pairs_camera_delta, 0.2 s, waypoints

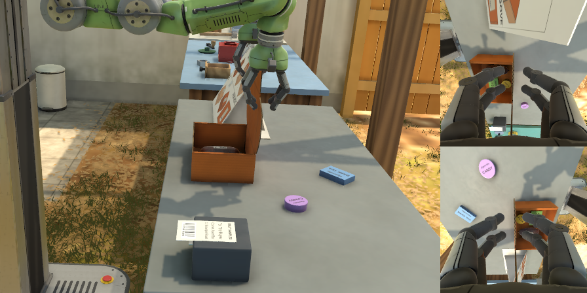R 108 -112 1259, -7 87 48, -100 -5 -6, 30, tips 19 -23 147, 18 23 146, -18 23 146, -18 -23 146. L 95 -231 1569, -6 97 22, 100 4 6, 30, tips 18 23 147, 18 -23 147, -18 -23 147, -18 23 146. Base. Camera 1384, 6 -93 -36

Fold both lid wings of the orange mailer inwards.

R: position x=-1 y=+18 z=+10 rotation rx=+0.0 ry=+0.1 rz=-0.1 grip=+1 thumb thumb_x=+0 thumb_y=+0 thumb_z=+0 index index_x=+0 index_y=+0 index_z=+0 middle middle_x=+0 middle_y=+0 middle_z=+0 ring ring_x=+0 ring_y=+0 ring_z=+0 | L: position x=-1 y=+21 z=+5 rotation rx=+0.0 ry=+0.1 rz=-0.1 grip=-1 thumb thumb_x=+0 thumb_y=+0 thumb_z=-1 index index_x=+0 index_y=+0 index_z=+0 middle middle_x=+0 middle_y=+0 middle_z=-1 ring ring_x=+0 ring_y=+0 ring_z=+0 | base forward=+0 left=+0 turn_left=+0.0
